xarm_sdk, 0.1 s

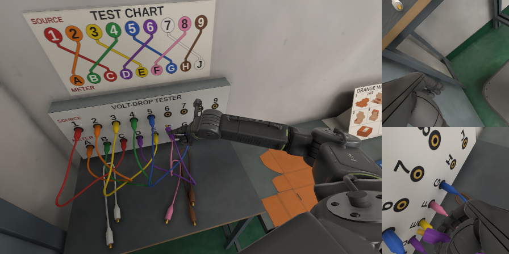R 547 -165 1068, 57 75 -33, 19 -51 -84, 14, tips 11 25 105, 19 50 105, 5 52 105, -9 36 47, -18 35 43. L 123 222 793, -34 6 -94, -94 4 34, 81, tips 13 10 103, 18 -89 104, 3 -90 105, -11 -90 102, -24 -88 86. Base. Head -26 47. Camera 123 -36 1574, 61 -30 -73, -43 -90 0
right.set_servo_cartesian([547.2, -164.9, 1068.1, -111.6, -25.9, -27.2])
right.set_gripper_position(145)
right.move_thumb(11.0, 24.7, 104.5)
right.move_index(18.9, 50.1, 105.4)
right.move_middle(5.3, 51.9, 105.4)
right.move_ring(-8.6, 36.2, 47.4)
right.move_little(-18.3, 34.7, 43.1)
left.set_servo_cartesian([123.3, 222.1, 792.7, 159.9, 2.7, -93.4])
left.set_gripper_position(850)
left.move_thumb(12.8, 10.4, 103.3)
left.move_index(17.7, -89.2, 104.2)
left.move_middle(3.4, -89.6, 105.3)
left.move_ring(-10.5, -90.1, 102.1)
left.move_little(-23.7, -88.0, 85.7)
base.move(0.0, 0.0, 0.0)
head.move(-25.7, 47.0)

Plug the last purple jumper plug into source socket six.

right.set_servo_cartesian([553.1, -170.4, 1074.1, -100.1, -16.0, -36.4])
right.set_gripper_position(0)
right.move_thumb(15.4, 50.9, 93.7)
right.move_index(17.7, 37.5, 100.3)
right.move_middle(4.5, 38.3, 98.6)
right.move_ring(-8.9, 35.6, 47.0)
right.move_little(-18.0, 34.6, 43.1)
left.set_servo_cartesian([123.5, 222.3, 792.6, 159.9, 2.7, -93.4])
base.move(-0.2, 0.0, 0.0)
